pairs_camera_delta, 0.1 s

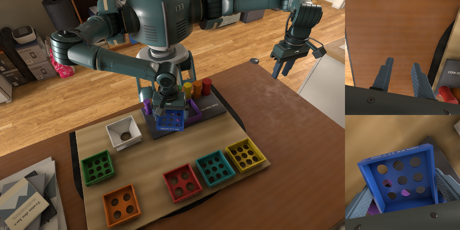R -5 11 751, 5 63 77, -99 -4 10, 100. L 400 -154 728, 6 64 77, -95 27 -15, 33. Base. Camera 683, -5 -63 -77

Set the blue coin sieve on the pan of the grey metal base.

R: position x=+21 y=-20 z=+15 rotation rx=-0.5 ry=-6.0 rz=-7.3 grip=-10 | base forward=+0 left=+0 turn_left=+0.0
